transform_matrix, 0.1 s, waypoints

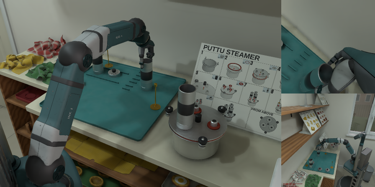R 600 394 147, 0 1 -100, 83 56 0, 46, tips 15 5 124, 15 88 125, 6 43 74. Base. Camera 60 -690 781, 35 75 -56, 90 -43 -2
matrix: -0.565 0.825 0.000 0.600 0.825 0.565 0.006 0.394 0.005 0.003 -1.000 0.147; gripper: 0.046; thumb: 0.015 0.005 0.124; index: 0.015 0.088 0.125; middle: 0.006 0.043 0.074
base: 0.000 0.000 0.000

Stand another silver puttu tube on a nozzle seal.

matrix: -0.564 0.826 -0.002 0.600 0.826 0.564 0.004 0.394 0.004 0.001 -1.000 0.148; gripper: 0.037; thumb: 0.015 0.011 0.124; index: 0.015 0.082 0.125; middle: 0.006 0.044 0.074
